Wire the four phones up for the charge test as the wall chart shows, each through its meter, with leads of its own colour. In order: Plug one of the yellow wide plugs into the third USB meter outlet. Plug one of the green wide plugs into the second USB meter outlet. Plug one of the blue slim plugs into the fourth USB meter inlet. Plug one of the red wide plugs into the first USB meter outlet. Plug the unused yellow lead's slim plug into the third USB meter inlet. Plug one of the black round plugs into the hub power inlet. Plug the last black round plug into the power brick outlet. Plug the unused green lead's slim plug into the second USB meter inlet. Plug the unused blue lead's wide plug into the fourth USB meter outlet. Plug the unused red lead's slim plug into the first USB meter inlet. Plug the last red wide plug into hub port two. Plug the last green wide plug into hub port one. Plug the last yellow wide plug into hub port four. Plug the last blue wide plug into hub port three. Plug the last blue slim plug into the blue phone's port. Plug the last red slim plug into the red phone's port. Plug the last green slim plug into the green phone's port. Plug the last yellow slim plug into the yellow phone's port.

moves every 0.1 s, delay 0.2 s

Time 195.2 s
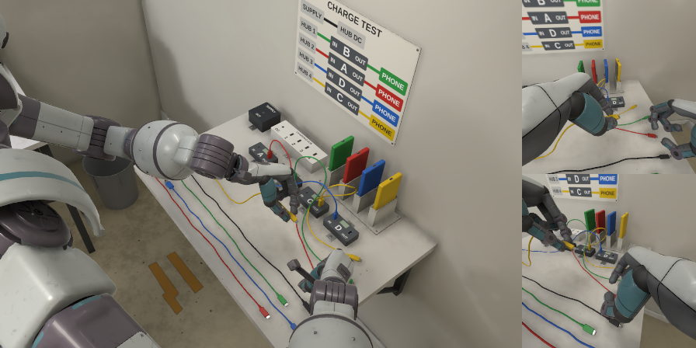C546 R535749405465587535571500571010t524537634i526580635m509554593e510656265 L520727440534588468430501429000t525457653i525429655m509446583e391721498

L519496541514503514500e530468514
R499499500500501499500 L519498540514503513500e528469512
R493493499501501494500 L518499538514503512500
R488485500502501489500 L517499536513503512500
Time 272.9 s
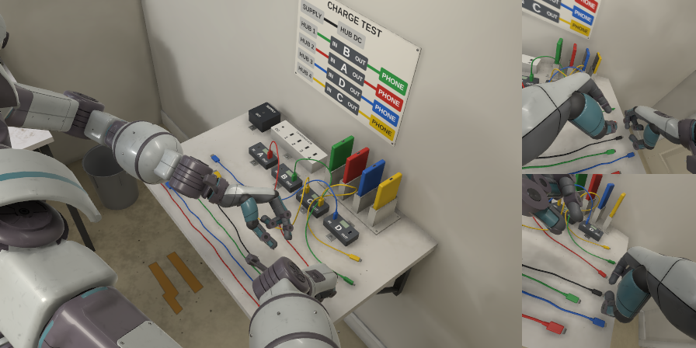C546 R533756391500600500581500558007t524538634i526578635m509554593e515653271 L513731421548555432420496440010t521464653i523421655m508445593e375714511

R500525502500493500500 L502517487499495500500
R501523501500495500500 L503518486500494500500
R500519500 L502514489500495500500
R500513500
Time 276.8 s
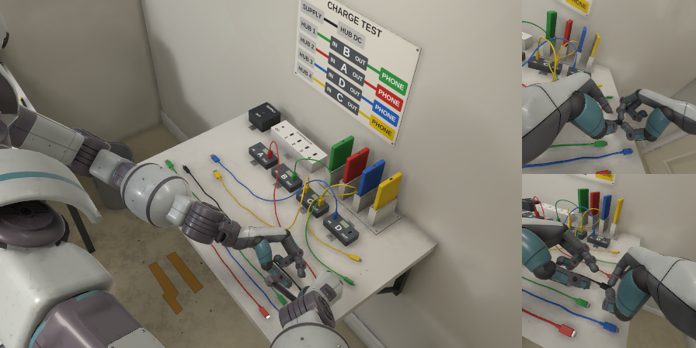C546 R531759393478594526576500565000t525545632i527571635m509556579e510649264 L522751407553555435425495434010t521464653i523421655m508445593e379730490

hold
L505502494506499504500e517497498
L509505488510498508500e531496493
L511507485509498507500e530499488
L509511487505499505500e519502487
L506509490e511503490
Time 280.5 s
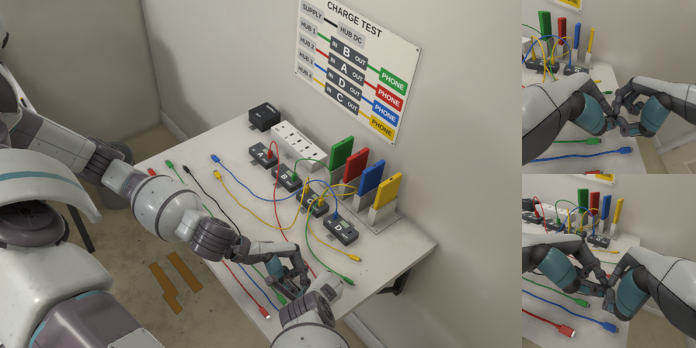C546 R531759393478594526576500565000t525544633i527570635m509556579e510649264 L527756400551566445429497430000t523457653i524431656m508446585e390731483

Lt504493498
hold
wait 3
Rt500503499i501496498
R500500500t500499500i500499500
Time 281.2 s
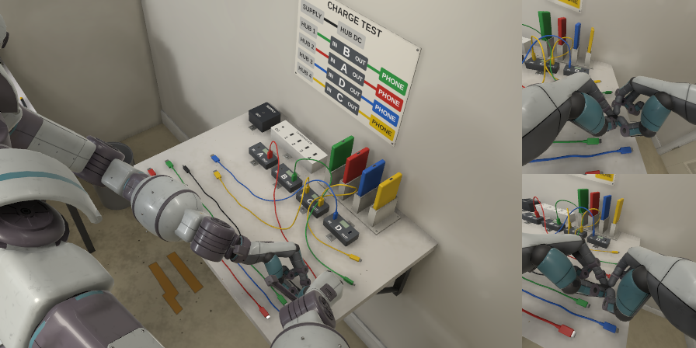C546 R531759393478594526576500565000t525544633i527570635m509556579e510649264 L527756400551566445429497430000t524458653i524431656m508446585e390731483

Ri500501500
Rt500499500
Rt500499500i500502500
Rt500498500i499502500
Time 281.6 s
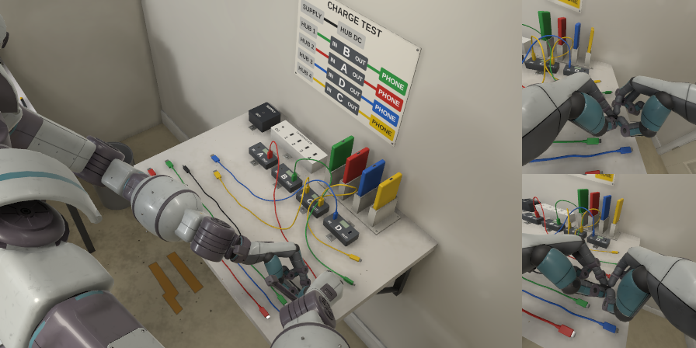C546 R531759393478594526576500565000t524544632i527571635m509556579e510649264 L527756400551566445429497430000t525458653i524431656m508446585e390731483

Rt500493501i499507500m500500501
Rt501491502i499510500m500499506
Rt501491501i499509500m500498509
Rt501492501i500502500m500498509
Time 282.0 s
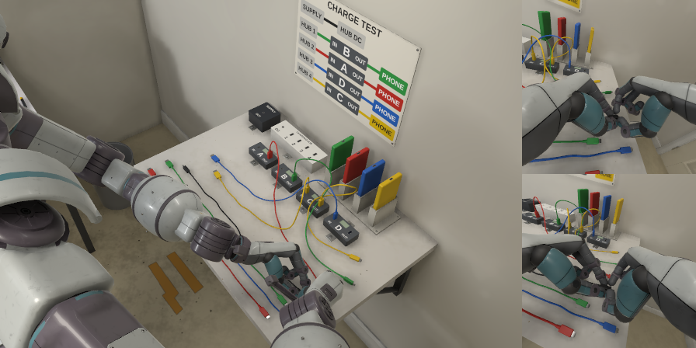C546 R531759393478594526576500565005t524540632i526576635m509556579e510649264 L527756400551566445429497430000t525458653i524431656m508446585e390731483

Rm500500507
Ri500498500m500501505
R500500500t501498500
R500499500t501499500
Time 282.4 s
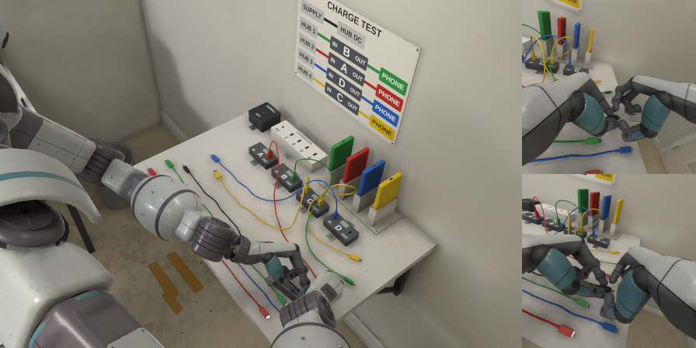C546 R532759393478594526576500565013t524534632i526580635m509554591e510649264 L526756400551566445428497430000t525459653i524431655m508446585e390731483

R502494496502500501500t501500500
R507485491505500504500
R511481486507500506500t500501501
R513484484507500506500t499503501
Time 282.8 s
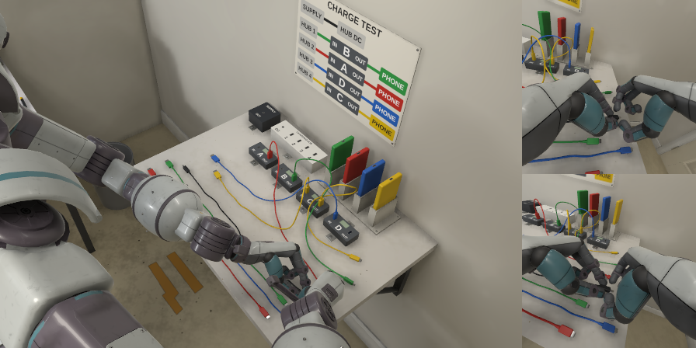C546 R532757392477593528576499565013t525533632i526580635m509555592e510648264 L527756400551566445428497430000t526458653i524431656m508446585e390731483

R513489484506500505500t499504500
R513490485505500505500t500503500
R511492489504500503500
hold
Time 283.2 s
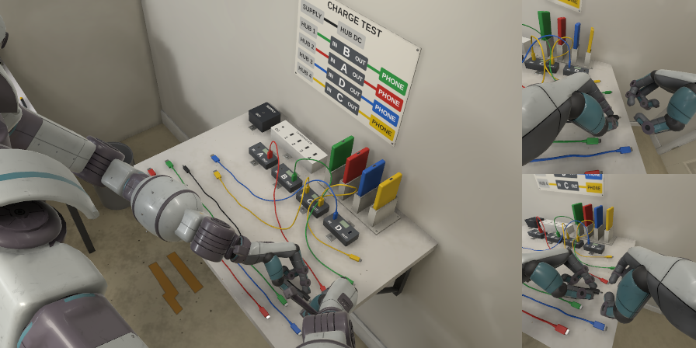C546 R537751387470589536576499565010t524536633i526580635m509555592e506642258 L527756400551566445429497430000t526458653i524431656m508446585e390731482

R501500499
hold
hold
L499498502501500500500
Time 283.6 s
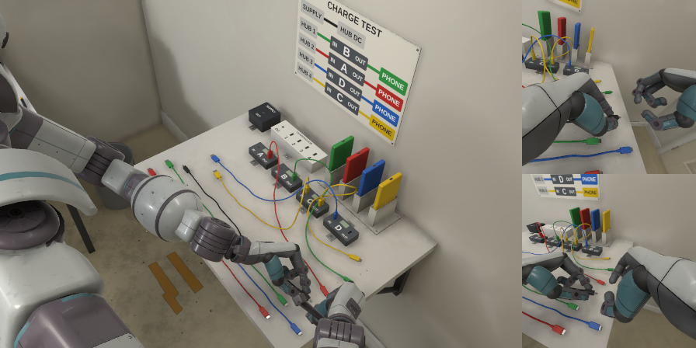C546 R539749385469587538576499565009t524537633i526580635m509555592e505640257 L527756400551566445429497430000t526458653i524431656m508446585e390731482

L493490514503501503500
L487480527506501505500e501481530
L483471538508501507500e502473540
L481470541509502508500e501470541
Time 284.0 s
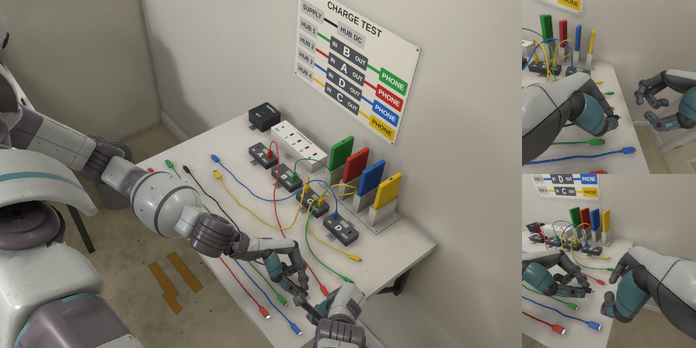C546 R539749384469587538576499565009t524537633i526580635m509555592e505640257 L524752405549570447428497430000t526458653i524431656m508446585e390728488

L481469543509502509500e500469541
L481469543509502509500e500467539
L480469543509502509500e499466538
L481468543509503509500e498464536
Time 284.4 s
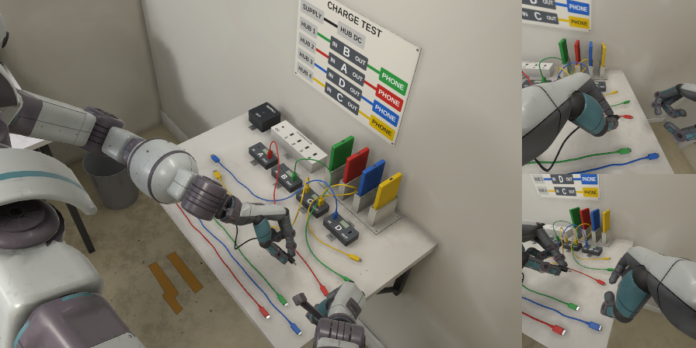C546 R539749385468587538576499565009t524537633i526580635m509555592e505640257 L516740423540580456427498431000t526458653i524431656m508446585e389716504

L482469544509503509500e498463534
L484470545510502509500e498463532
L489477548510502510500e498464529
L495482551510502510500e497465525
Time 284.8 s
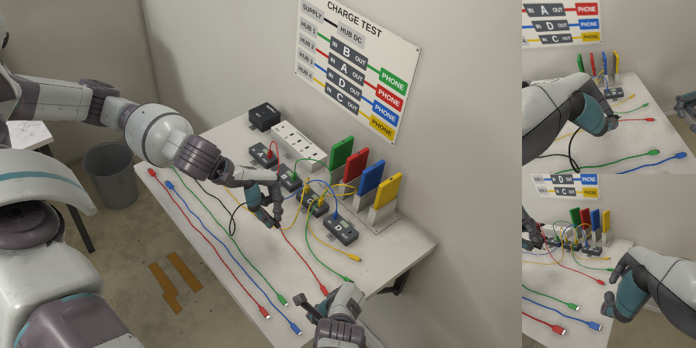C546 R539749385469587538576499565009t524537633i526580635m509555592e505640257 L508728441529589465426498433000t526458653i524431656m508446585e387702518

L502490555510502510500e498467522
R500500500 L507496555509502509500e499471518
L510499555509502509500e500474515
L510498555509501508500e501475513
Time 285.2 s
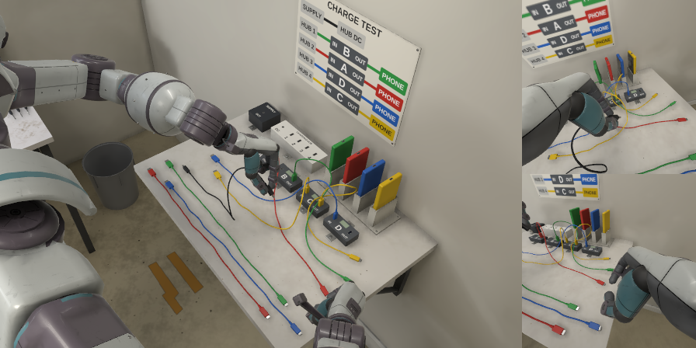C546 R539749385469587538576499565009t524537633i526580635m509555592e505640257 L507724460518595476424497435000t526458653i524431656m508446585e386692525

L510498555509501508500
R499500501 L509501553509501508500
R495497506500500498500 L509499546508502507500
R490495512500500496500 L507499537507501505500
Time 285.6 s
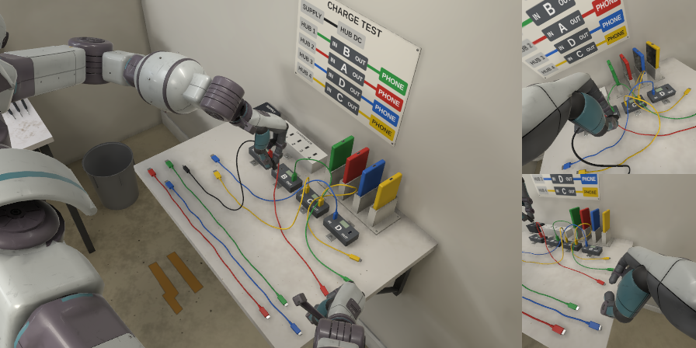C546 R539749385469587538576499565009t524537633i526580635m509555592e505640257 L511724485504599489423496436000t526458653i524431656m508446585e387680531

R487494515501500495500 L506500532506501505500
R485491519501500494500 L505500532506501504500e504487505
R482489523501500492500 L506499533506501504500
R479488527501500490500 L506500534506501505500
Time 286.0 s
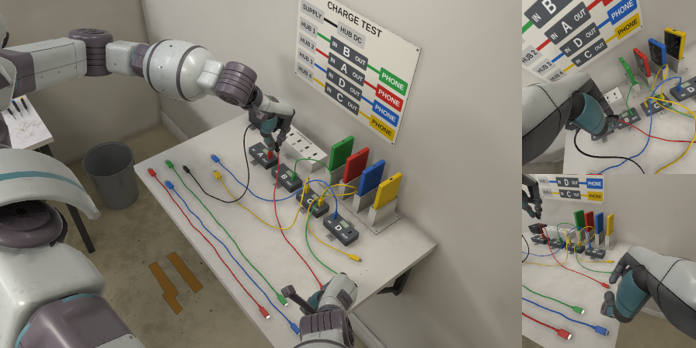C546 R535747389473588539576495565009t524537633i526580635m509555592e505642257 L513724498497600496423495437000t526458653i524431656m508446585e388677532

R476487530501500489500 L507500538506501506500
R472484536501499487500e511515515 L509500545508501506500
R469483543502499486500e516521523 L510499551509501507500
R472484549502499484500e520529531 L510500554509502508500
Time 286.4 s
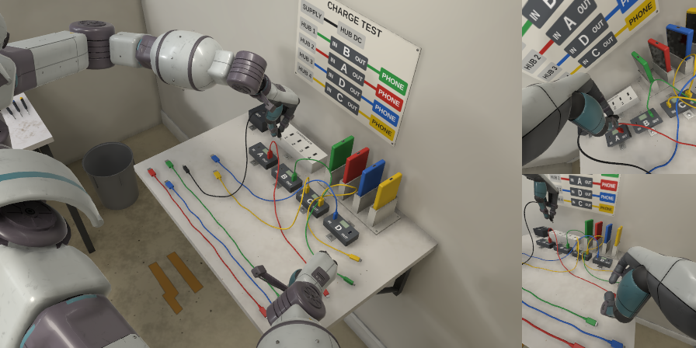C546 R525741403488591539574482565009t524537633i526580635m509555592e508647261 L515723516489599506422495438000t526458653i524431656m508446585e391671534

R477491551501500484500e523537540 L510502555509502508500
R485494555501500484500 L510502554510502508500
R491498557502499485500 L510507549510502508500
R494500557502499485500 L508524538511502508500
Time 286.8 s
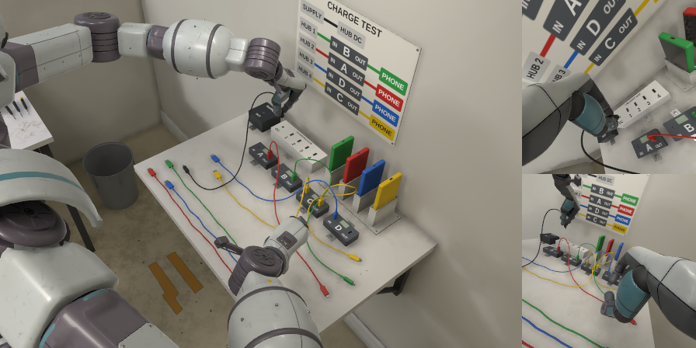C546 R517737421505591541568467565009t524537633i526580635m509555592e514657271 L518723536479596517421493439000t527458653i524431656m508446585e395666534

R495502557502500485500e515539558 L506539524511502508500e519507490
R496502557501500484500e513536561 L503546510509502507500e517513489
R497501552501499485500e509531556 L502541502506501504500e512514490
R496502542501499488500e504525545 L500533498503501501500e505514492
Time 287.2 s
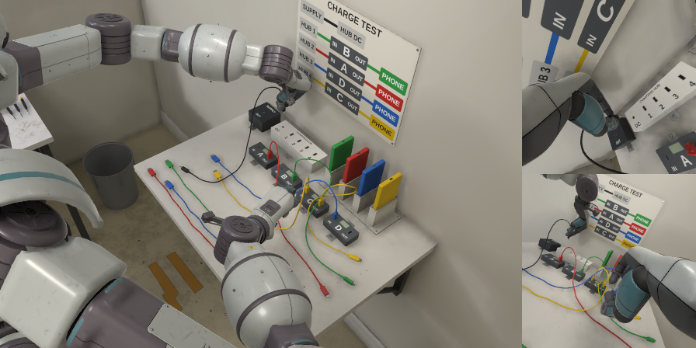C546 R515736447526586543558450564009t524537633i526580635m509555592e523677300 L521736551467589531421491440000t527458653i524431656m508446585e404667530

R497501529501500492500 L500520498
L499507499
R500501502
hold
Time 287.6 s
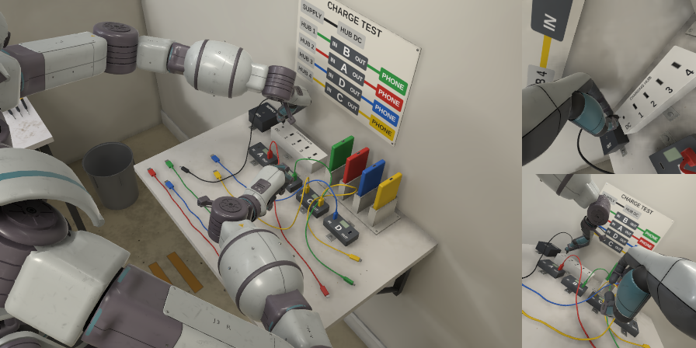C546 R515736460536582544551443564009t524537633i526580635m509555592e524684312 L521745552466588534420492440000t527458653i524431656m508446585e406671528

hold
R500501500 L500501500
hold
hold
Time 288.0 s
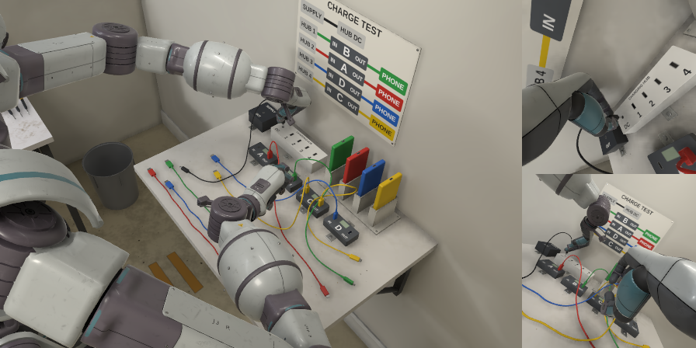C546 R515736460536582544551443564009t524537633i526580635m509555592e524684313 L521745551466588534420492440000t527458653i524431656m508446585e406671528

L500500500
R500500500 L500501500
L501503501497499502500
L501505501496499502500
L501504501
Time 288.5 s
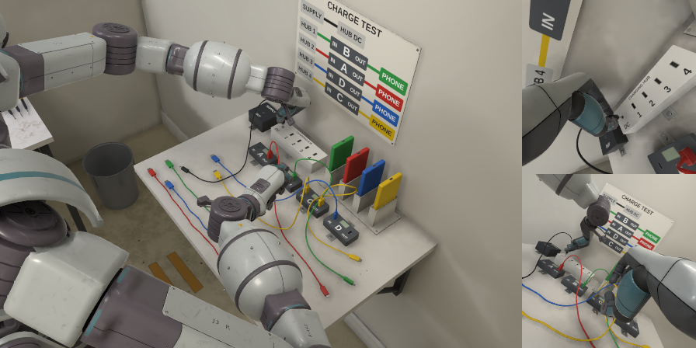C546 R515736460536582544551443564009t524537633i526580635m509555592e524684313 L520746551466588534420492440000t527458653i524431656m508446585e406671528

L500504501
L501502501
L500502500
L499502500
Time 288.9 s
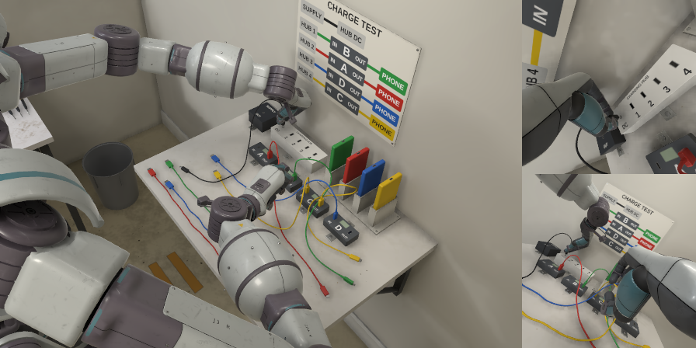C546 R515736460536582544551443564009t524537633i526580635m509555592e524684313 L521747552464588531421489440000t526458653i524431656m508446585e407672527

L498502500
L498502499
L500502498
hold
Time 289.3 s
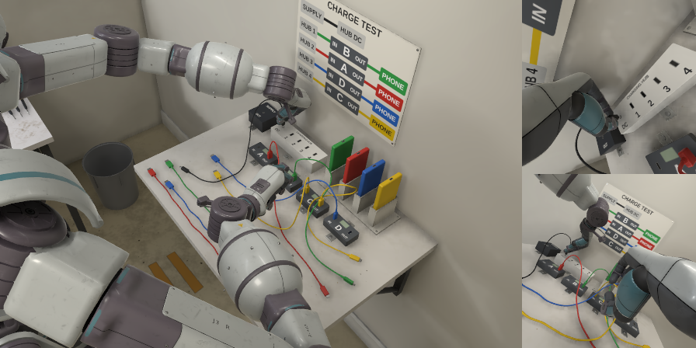C546 R515736460536582544551443564009t524537633i526580635m509555592e524684313 L521748552464588531421489440000t526458653i524431656m508446585e406672527

L502502499
L500503500
L500504501
hold
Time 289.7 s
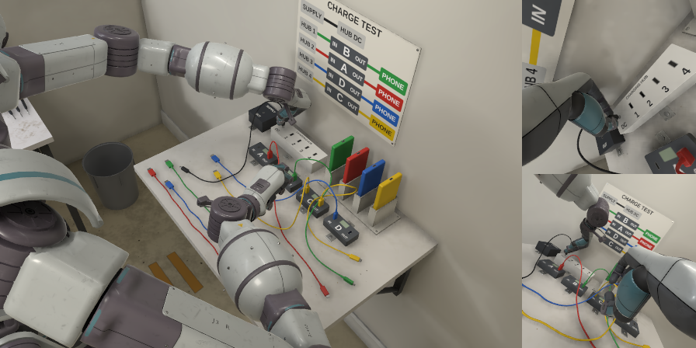C546 R515736460536582544551443564009t524537633i526580635m509555592e524684313 L521748551464588531421489440000t526458653i524431656m508446585e407672527

hold
hold
hold
hold
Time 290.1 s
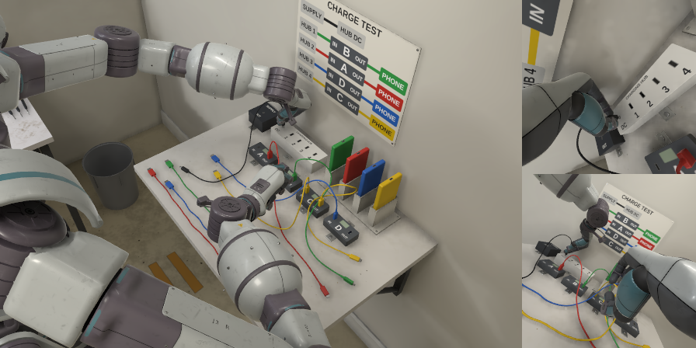C546 R515736460536582544551443564009t524537633i526580635m509555592e524684313 L521748551464588531421489440000t526458653i524431655m508446585e407672527

L498503499500502500500t495497499i501504499m500500508
L497503498500504500500t495493498i501508497m500500506
L497504497500504500500t497489497i502513496m500499500
L498503498500503500500t502485496i503517494m500500496
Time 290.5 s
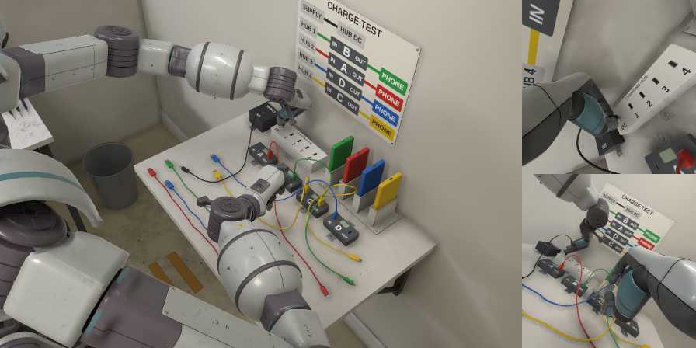C546 R515736460536582544551443564009t524537633i526580635m509555592e524684313 L521748551465588531420489441000t526458653i524431656m508446587e406672527

L498504499t503483495i503518493m500500496
L498505499t503482494i503520492m500500496
L499505499499500501500m500500496
L499505500t503482494m500500496
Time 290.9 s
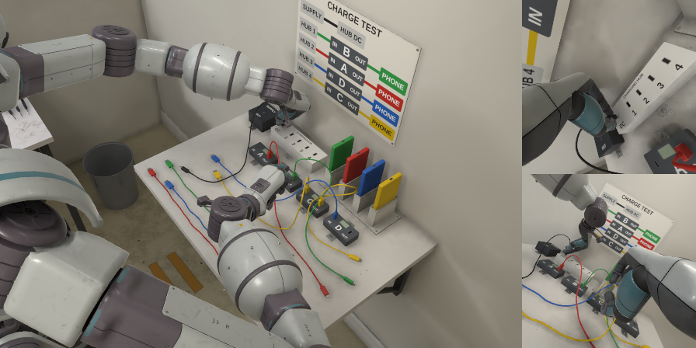C546 R515736460536582544551443564009t524537633i526580635m509555592e524684313 L520749550466588533418490444000t523458653i524431655m508446586e405673528

Lm500500496
hold
Lt504483495m500499498
hold
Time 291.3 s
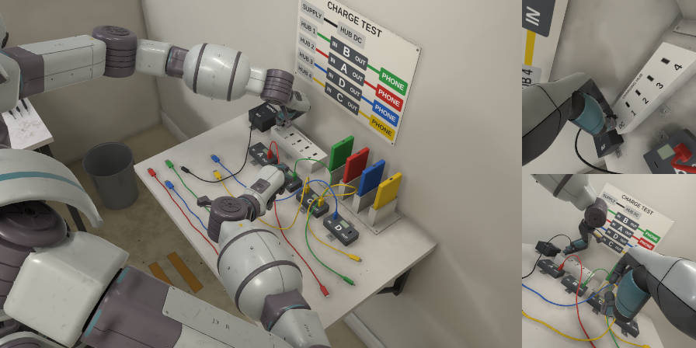C546 R515736460536582544551443564009t524537633i526580635m509555592e524684313 L520749550466588533418489444000t523457653i524431655m508445581e405673527

L498504500
hold
hold
L499505500500502501500t504479493i504523491m500500499
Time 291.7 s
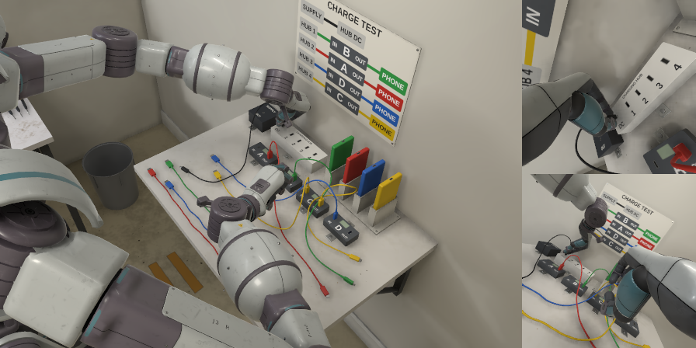C546 R515736460536582544551443564009t524537633i526580635m509555592e524684313 L520749550466588533418489444000t523458653i524431655m508444579e405673527

L500506501500503501500t504478492
L500507501499504500500t505478492
L500508501499503500500
L499508501
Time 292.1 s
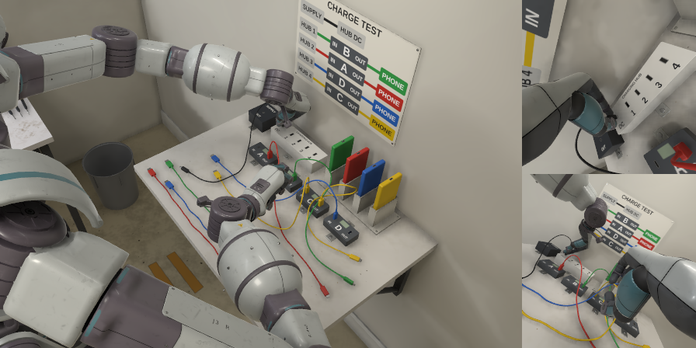C546 R515736460536582544551443564009t524537633i526580635m509555592e524684313 L521750550466588534417489446000t523457653i524432655m508444579e405673527

L499509500
L498510500
L498510500
L498510500t500479493i504525490
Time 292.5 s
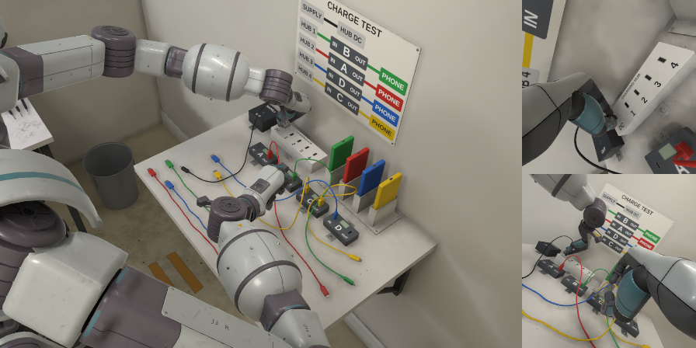C546 R514736460536582544551443564009t524537633i526580635m509555592e524684313 L521750550468588534415489448000t524456653i524431656m508444578e405673527

hold
hold
hold
hold
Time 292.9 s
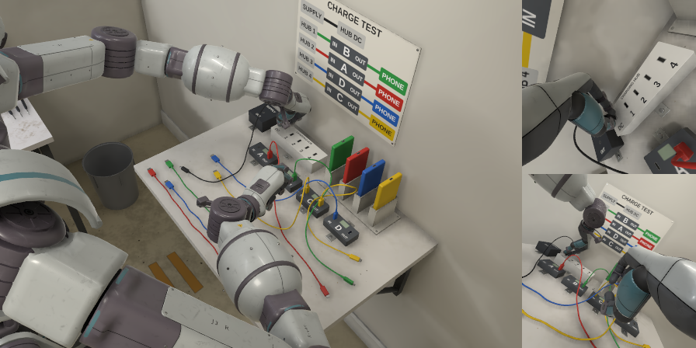C546 R514736460536582544551443564009t524537633i526580635m509555592e524684313 L521750551468588534415490448000t520456653i533434656m508444578e404673527

hold
hold
hold
L498506499i495520491
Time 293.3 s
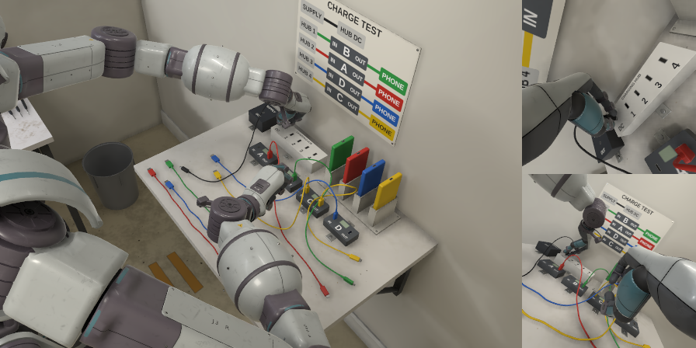C546 R514736460536582544551443564009t524537633i526580635m509555592e524684313 L522750551469588534415490448000t518456653i534435655m508444578e404674528

L499504499t505486496i494513494m500500503
Lt504500499i492496498m500500507
L499503501t504510501i492481501m500501513
Lt505511501i497482500m500502510
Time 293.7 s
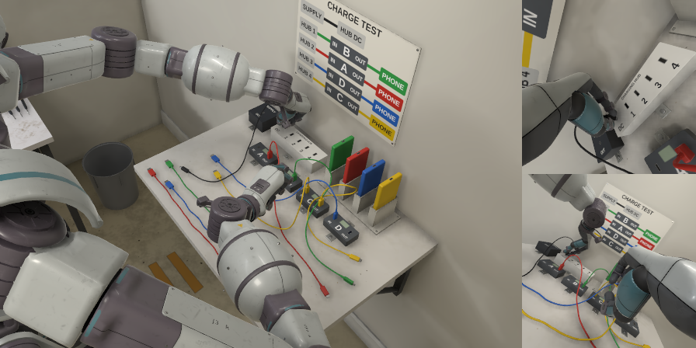C546 R515737460536582544551443564009t524537633i526580635m509555592e524684313 L522751550468589534415489448000t517457653i529433655m508445580e405674527

Lt502510501i496483500m500500508
Lt500504500i496490499
L500500500i499499500
Lt500499500i501503500
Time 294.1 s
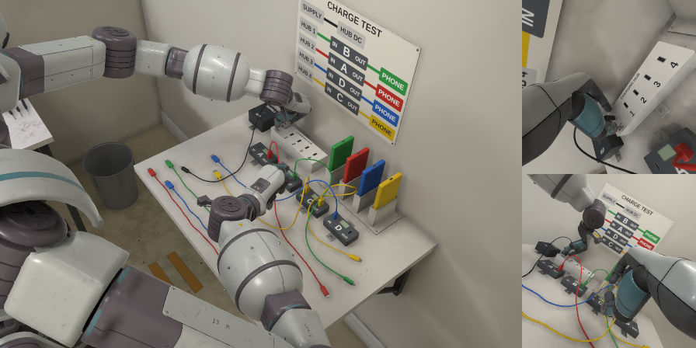C546 R515736460536582544551443564009t524537633i526580635m509555592e524684313 L521751551468588534415489448018t522468654i523414655m509446593e405674527

L500499499m500500499e501496501
L502493496i500503500
L506483493
L509469487
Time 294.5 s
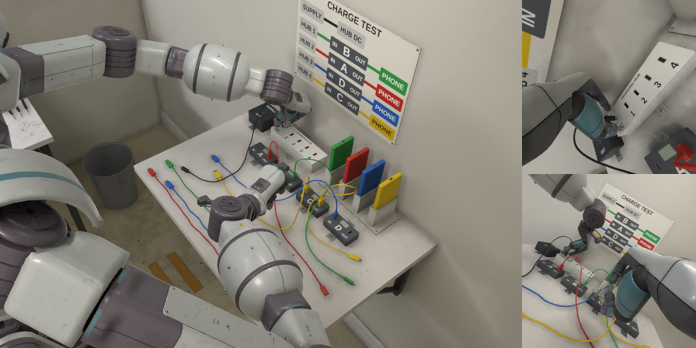C546 R515736460536582544551443564009t524537633i526580635m509555592e524684313 L521750550467588534415489448017t521468653i523415655m509445593e405672528

L509459482
L500454476498500498500e497482508
L486461472496499496500e484485513
L468475471493497493500e464495517
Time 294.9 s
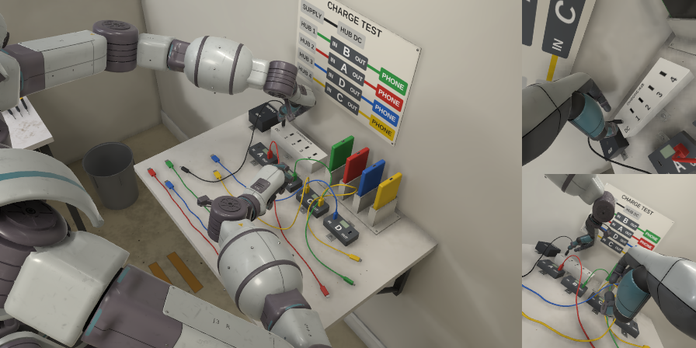C546 R515736460536582545551443564009t524537633i526580635m509555592e524684313 L525736545468589534415489448016t522468653i523416655m509445593e406667529

L455490470490496490500e449506518
L448499471488495489500e439510517
L447501471488495489500e438509514
R500500500500500499500 L447500471488495489500e437507510
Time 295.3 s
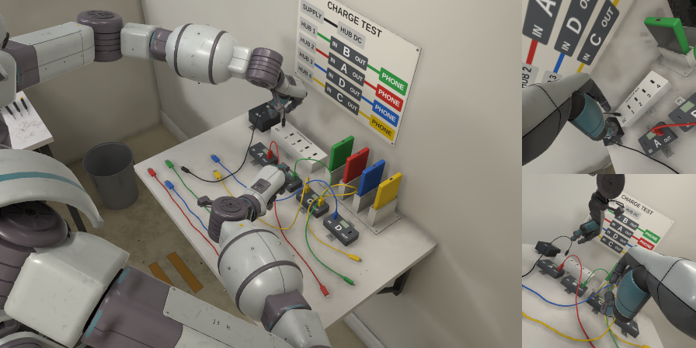C546 R515736460536582545551443564009t524537633i526580635m509555592e524684313 L515727534476594526416494447016t522468653i523416655m509445593e393666535

L448501470488496489500e437505507
L450501471489496490500e440503504
L456501475490497491500e447501502
L473502485493498495500
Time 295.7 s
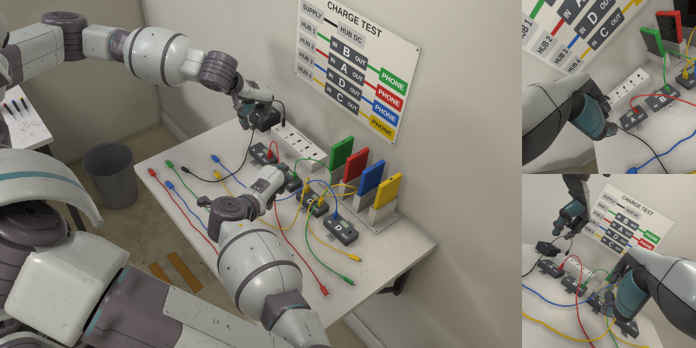C546 R515736460536582545551443564009t524537633i526580635m509555592e524684313 L494727521492599510418499442016t522468653i523416655m509445593e368669539

L489503494
L500501499
hold
hold
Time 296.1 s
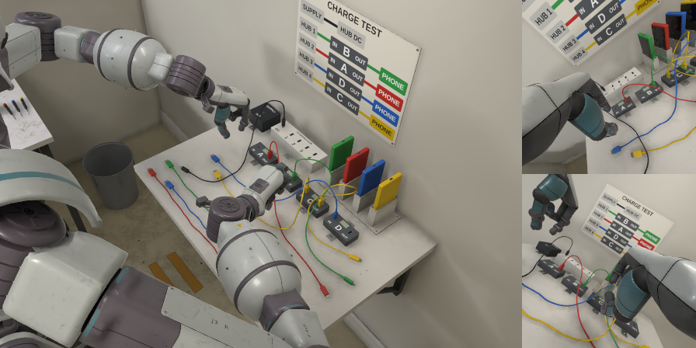C546 R514736460536582544551442564009t524537633i526580635m509555592e524685313 L482727514501600501420501440016t522468653i523416655m509445593e353669540

hold
hold
L500501500
hold
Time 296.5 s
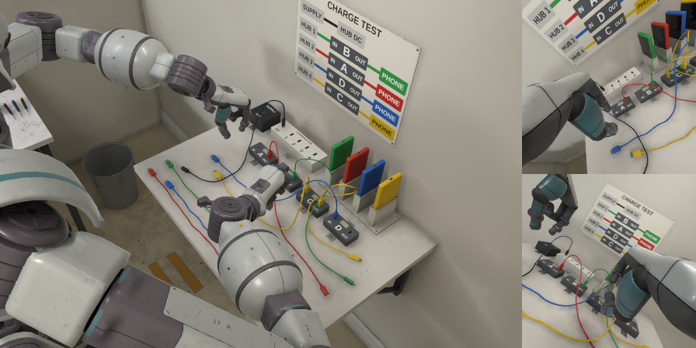C546 R515736460536582544551443564009t524537633i526580635m509555592e524685313 L483727514500600501420500440016t522468653i523416655m509445593e353669540

L500502500
hold
R500500500
hold
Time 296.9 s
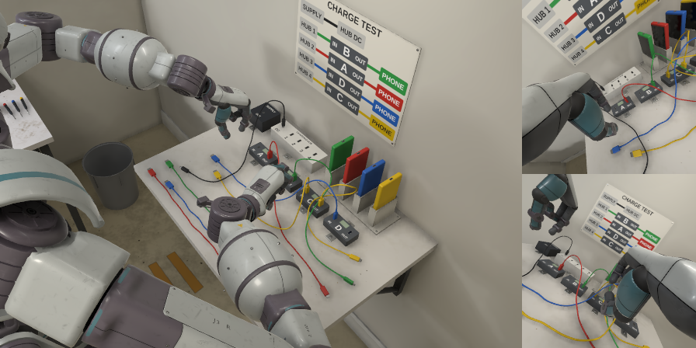C546 R515736460536582544551443564009t524537633i526580635m509555592e524685313 L483728514500600501420500440016t522468653i523416655m509445593e353669540

hold
L516501511503499502500t500496500i500503500
L531500522506499505500t500497499
L543500530508498507500t500492498i501507498m500500497e549500497
L546500533509498507500t499499500i500502500m500501500e552497496
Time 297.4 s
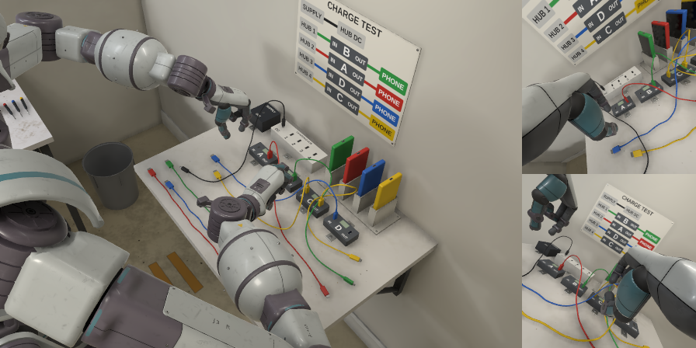C546 R514736460536582544551443564009t524537633i526580635m509555592e524685313 L486728517498600503420501439014t522466653i523418655m509445593e360670540

L547500534510498507500t500497500i500503500m500501500e554496494
L546501533511499507500t501494499i501507499m500500497e555497491
L547500533511499507500t500501500i500501500m500499501e555496488
L546502532510499507500i500496501e554496486
